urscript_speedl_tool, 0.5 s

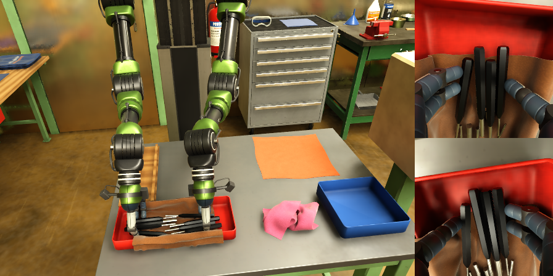R -229 686 616, 0 100 0, -4 0 100, 52, tips 0 -35 145, 12 33 147, -12 35 146. L -32 685 628, -1 100 2, 8 2 -100, 52, tips 0 34 145, 12 -34 147, -12 -36 147. Base. Camera 1560, -2 54 84, 100 4 0

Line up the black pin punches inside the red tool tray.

speedl(in_tool([0.017, 0.000, 0.000, 0.00, 0.00, 0.00]), a=5) # right
rq_move(184) # right
set_thumb([0.000, 0.000, 0.000]) # right
set_index([0.000, 0.000, 0.000]) # right
set_middle([0.000, 0.000, 0.000]) # right
speedl(in_tool([0.026, -0.002, -0.001, 0.00, 0.00, 0.00]), a=5) # left
rq_move(190) # left
set_thumb([0.000, 0.000, 0.000]) # left
set_index([0.000, 0.000, 0.000]) # left
set_middle([0.000, 0.000, 0.000]) # left
set_base([0.000, 0.000, 0.000])
